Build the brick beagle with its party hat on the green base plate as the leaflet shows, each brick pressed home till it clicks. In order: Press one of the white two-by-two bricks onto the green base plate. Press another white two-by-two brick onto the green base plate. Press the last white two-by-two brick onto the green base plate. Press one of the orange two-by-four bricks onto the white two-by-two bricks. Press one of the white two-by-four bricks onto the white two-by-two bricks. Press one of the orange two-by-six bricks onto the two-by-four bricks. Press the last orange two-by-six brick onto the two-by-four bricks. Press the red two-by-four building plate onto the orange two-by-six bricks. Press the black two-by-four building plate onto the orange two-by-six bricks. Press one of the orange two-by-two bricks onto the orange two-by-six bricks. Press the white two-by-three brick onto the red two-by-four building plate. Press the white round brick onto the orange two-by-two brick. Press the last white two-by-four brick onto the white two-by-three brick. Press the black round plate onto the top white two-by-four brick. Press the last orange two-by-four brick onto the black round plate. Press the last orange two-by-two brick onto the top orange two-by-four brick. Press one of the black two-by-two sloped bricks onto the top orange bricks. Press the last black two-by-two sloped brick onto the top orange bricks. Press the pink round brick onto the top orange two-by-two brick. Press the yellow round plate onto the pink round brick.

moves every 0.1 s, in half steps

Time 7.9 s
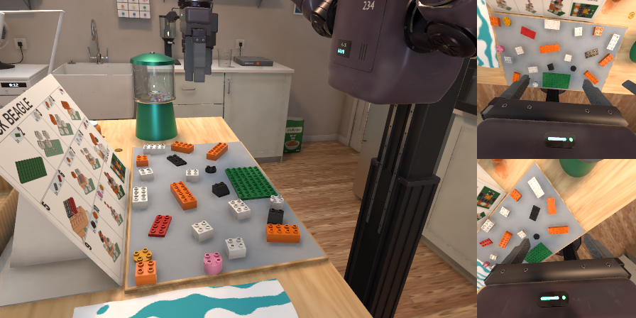C524 R474544482500600500534500594110e516462542 L478533421500600500473500596110e541455379

hold
hold
hold
hold
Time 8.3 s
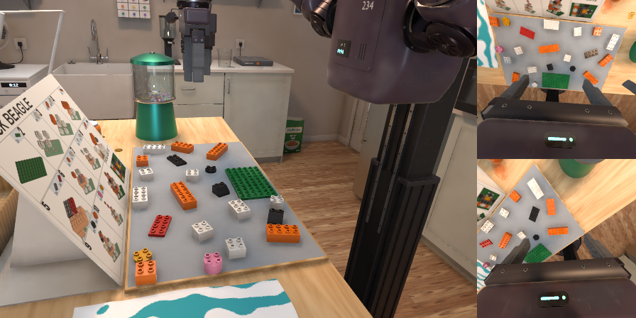C524 R473545483500600500534500594110e516462542 L478533422500600500474500596110e540455380

hold
hold
hold
R503508501e495510496 L503508501e495512507
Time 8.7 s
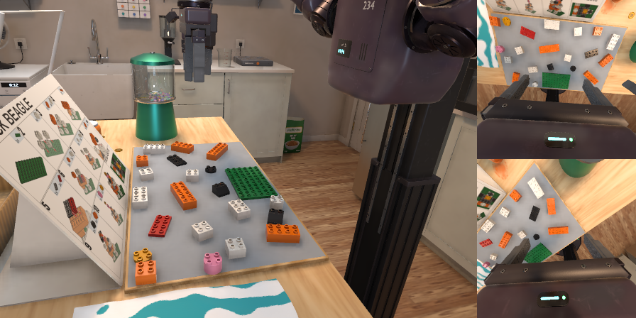C524 R474545483500600500534500594110e516462542 L478533421500600500474500596110e541455379

R501524502e495526496 L503526501e497528506
R502538499e497538495 L502538499e496542505
R503540498e497542495 L503540498e498544504
R503530498e497536495 L505532497e498538505
